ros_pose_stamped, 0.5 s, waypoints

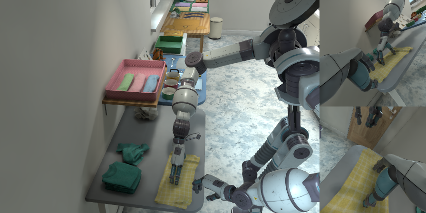R 525 246 760, 0 1 -100, 16 99 1, 110, tips 21 -7 153, 30 123 155, 6 124 154. L 389 446 864, 30 -22 -93, -80 46 -37, 35, tips 21 -30 153, 29 -85 155, 6 -86 154. Base. Camera 456 1285 1892, 13 -82 -56, -99 -15 -1
right_pose: {position: {x: 0.5253, y: 0.2465, z: 0.7598}, orientation: {x: 0.081, y: 0.997, z: 0.006, w: 0.002}}
right_gripper: {position: 0.1100}
right_thumb: {thumb_x: 0.0210, thumb_y: -0.0070, thumb_z: 0.1530}
right_index: {index_x: 0.0300, index_y: 0.1230, index_z: 0.1547}
right_middle: {middle_x: 0.0057, middle_y: 0.1237, middle_z: 0.1543}
left_pose: {position: {x: 0.3888, y: 0.4463, z: 0.8635}, orientation: {x: -0.489, y: 0.851, z: -0.174, w: 0.078}}
left_gripper: {position: 0.0354}
left_thumb: {thumb_x: 0.0214, thumb_y: -0.0300, thumb_z: 0.1530}
left_index: {index_x: 0.0295, index_y: -0.0855, index_z: 0.1546}
left_middle: {middle_x: 0.0057, middle_y: -0.0862, middle_z: 0.1542}
base: {forward: 0.0000, left: 0.0000, turn_left: 0.000}

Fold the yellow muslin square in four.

right_pose: {position: {x: 0.5225, y: 0.2265, z: 0.7590}, orientation: {x: 0.201, y: 0.980, z: 0.007, w: 0.005}}
right_gripper: {position: 0.1098}
right_thumb: {thumb_x: 0.0213, thumb_y: -0.0072, thumb_z: 0.1530}
right_index: {index_x: 0.0300, index_y: 0.1227, index_z: 0.1547}
right_middle: {middle_x: 0.0057, middle_y: 0.1234, middle_z: 0.1544}
left_pose: {position: {x: 0.3890, y: 0.4465, z: 0.8635}, orientation: {x: -0.489, y: 0.851, z: -0.173, w: 0.077}}
left_gripper: {position: 0.0356}
left_thumb: {thumb_x: 0.0213, thumb_y: -0.0300, thumb_z: 0.1529}
base: {forward: 0.0001, left: 0.0000, turn_left: 0.000}
